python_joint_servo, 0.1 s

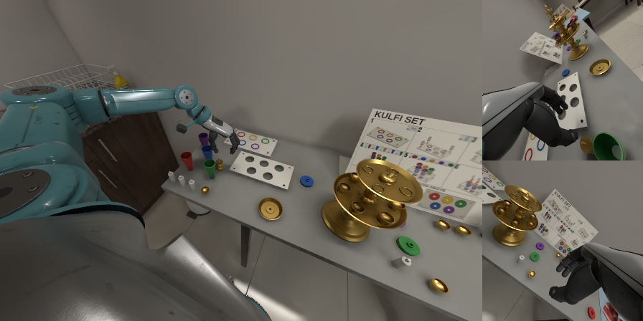R joints 112 92 -87 131 83 -70 30, 409 -353 256, 1 1 -100, 98 20 1, 30, tips 15 25 124, 24 70 125, 6 70 125. L joints 93 85 -95 104 112 -50 -42, 448 384 129, 0 -1 -100, -64 77 -1, 43, tips 15 -18 124, 24 -76 126, 6 -76 125. Torso joints 299. Base. Head 39 46. Camera 134 51 536, 55 44 -72, 63 -78 0
right.servo_j([1.949, 1.610, -1.525, 2.292, 1.445, -1.218, 0.525])
right.gripper.move(0.030)
right.move_thumb(0.015, 0.025, 0.124)
right.move_index(0.024, 0.070, 0.125)
right.move_middle(0.006, 0.070, 0.125)
left.servo_j([1.622, 1.477, -1.660, 1.807, 1.948, -0.873, -0.726])
left.gripper.move(0.043)
left.move_thumb(0.015, -0.018, 0.124)
left.move_index(0.024, -0.076, 0.126)
left.move_middle(0.006, -0.076, 0.125)
torso.move(0.299)
base.move(0.000, 0.000, 0.000)
head.move(0.675, 0.797)

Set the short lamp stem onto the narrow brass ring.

right.move_thumb(0.015, 0.026, 0.124)
left.servo_j([1.564, 1.492, -1.674, 1.729, 2.028, -0.859, -0.897])
head.move(0.674, 0.797)
